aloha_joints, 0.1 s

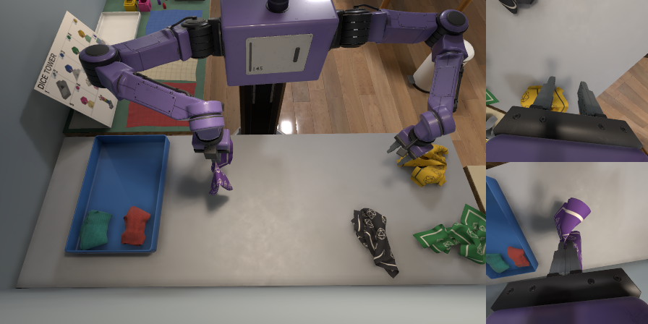R joints 113 61 79 120 -39 -112 101, 425 -214 1064, 1 1 -100, 10 99 1, 4. L joints 126 91 46 116 56 99 -72, 408 415 932, 0 0 -100, -92 -38 0, 45. Torso joints 775. Base. Camera 766 -151 1757, -42 2 -91, 8 100 -1
[2.195, 1.582, 0.805, 2.033, 0.971, 1.735, -1.253, 0.48, 1.977, 1.063, 1.378, 2.100, -0.681, -1.962, 1.769, 0.04, 0.775, 0.000, 0.000, 0.000]

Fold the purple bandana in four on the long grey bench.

[2.194, 1.583, 0.805, 2.034, 0.970, 1.733, -1.252, 0.48, 1.966, 1.232, 1.401, 2.160, -0.669, -2.039, 1.705, 0.06, 0.776, 0.000, 0.000, 0.000]
